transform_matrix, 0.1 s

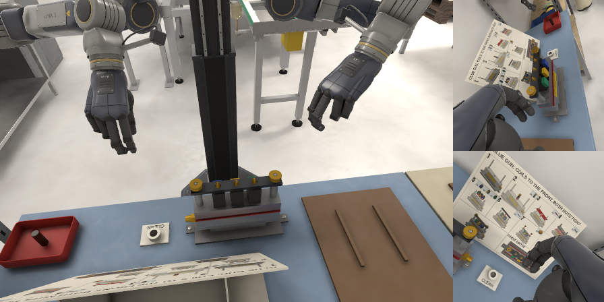R 462 -210 1114, 1 -1 -100, 100 -1 1, 44, tips 15 17 124, 24 76 125, 6 76 125, -10 40 66, -21 39 59. L 464 211 1113, 0 0 -100, -45 89 0, 45, tips 15 -17 124, 24 -77 125, 6 -76 125, -10 -40 66, -22 -39 59. Base. Camera 920 -44 1483, -72 5 -69, 11 99 -4
right matrix: 0.010 1.000 0.006 0.462 1.000 -0.010 -0.006 -0.210 -0.006 0.006 -1.000 1.114; gripper: 0.044; thumb: 0.015 0.017 0.124; index: 0.024 0.076 0.125; middle: 0.006 0.076 0.125; ring: -0.010 0.040 0.066; little: -0.021 0.039 0.059
left matrix: -0.891 -0.454 0.004 0.464 -0.454 0.891 -0.001 0.211 -0.003 -0.003 -1.000 1.113; gripper: 0.045; thumb: 0.015 -0.017 0.124; index: 0.024 -0.077 0.125; middle: 0.006 -0.076 0.125; ring: -0.010 -0.040 0.066; little: -0.022 -0.039 0.059
base: 0.000 0.000 0.000

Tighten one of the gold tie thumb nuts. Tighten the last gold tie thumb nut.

right matrix: -0.028 1.000 0.003 0.461 1.000 0.028 -0.006 -0.215 -0.006 0.003 -1.000 1.114; thumb: 0.015 0.018 0.124; index: 0.024 0.076 0.126; ring: -0.010 0.040 0.065
left matrix: -0.870 -0.492 0.003 0.462 -0.492 0.870 -0.001 0.214 -0.002 -0.002 -1.000 1.114; gripper: 0.044; little: -0.021 -0.040 0.060
